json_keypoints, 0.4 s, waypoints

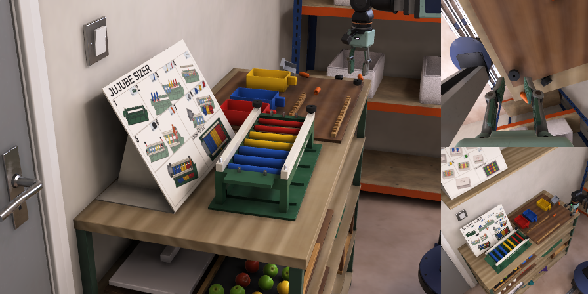R 68 -487 911, 0 0 -100, -10 -100 0, 38. Base. Camera 1990 220 1526, -77 -50 -41, -54 84 -1
{"arm": {"points": [67.5, -487.3, 1031.4, 70.8, -458.0, 911.4, 65.1, -516.1, 911.3]}, "base": [0.0, 0.0, 0.000]}

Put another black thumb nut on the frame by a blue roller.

{"arm": {"points": [69.7, -486.1, 997.9, 72.7, -456.9, 878.0, 67.0, -515.0, 877.9]}, "base": [0.2, 0.0, 0.000]}
